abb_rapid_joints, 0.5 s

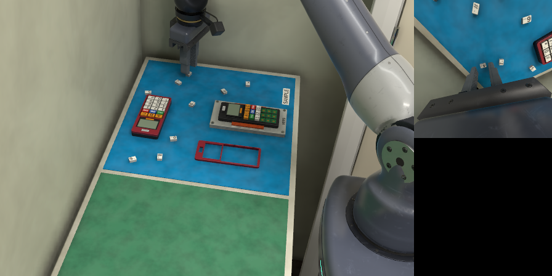R joints 46 66 48 0 66 -26, 488 -445 30, 0 -1 -100, 33 94 0, 27. Torso joints 537. Base. Camera 318 643 772, 8 -74 -66, -99 -15 5
MoveAbsJ [46.0,65.8,47.9,-0.2,66.0,-26.4], vmax, fine, tool0;
g_MoveTo 26.8;
Set_torso [536.7];
Set_base [0.0,0.0,0.0];

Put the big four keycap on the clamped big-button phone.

MoveAbsJ [46.0,67.0,48.0,-0.2,64.7,-26.3], vmax, fine, tool0;
g_MoveTo 20.8;
